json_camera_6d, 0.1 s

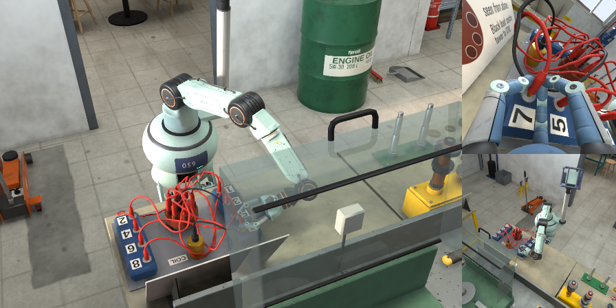R 35 232 1647, -90 43 -3, -30 -56 77, 9, tips 0 -18 147, 10 6 145, -1 7 140. Base. Camera 1280, -3 -80 -60
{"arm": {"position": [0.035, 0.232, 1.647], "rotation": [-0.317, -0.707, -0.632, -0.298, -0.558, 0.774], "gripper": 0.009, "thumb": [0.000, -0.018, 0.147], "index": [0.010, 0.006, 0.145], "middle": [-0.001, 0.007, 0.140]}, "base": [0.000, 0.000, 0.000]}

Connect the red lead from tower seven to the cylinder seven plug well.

{"arm": {"position": [0.037, 0.236, 1.651], "rotation": [-0.317, -0.700, -0.640, -0.300, -0.567, 0.767], "gripper": 0.000, "thumb": [0.000, -0.003, 0.140], "index": [-0.002, -0.001, 0.138], "middle": [0.000, 0.000, 0.139]}, "base": [0.000, 0.000, 0.000]}
